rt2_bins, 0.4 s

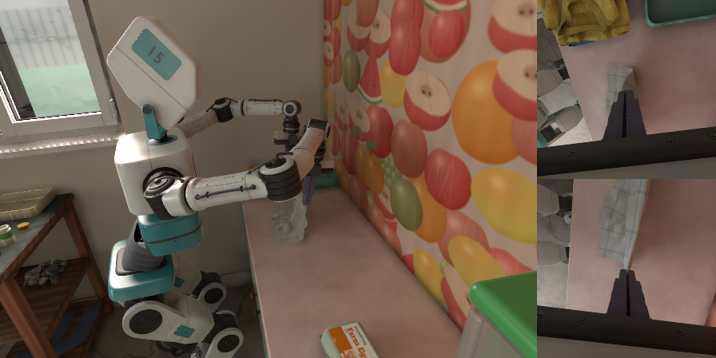R 488 -169 167, -11 13 -99, 97 -19 -13, 2. L 540 90 166, -14 -8 -99, 97 -19 -13, 2. Base. Camera 62 -1010 701, 30 85 -43, 93 -36 -8

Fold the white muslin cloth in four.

0 153 123 105 127 118 127 255 154 122 105 125 119 128 244 128 128 128
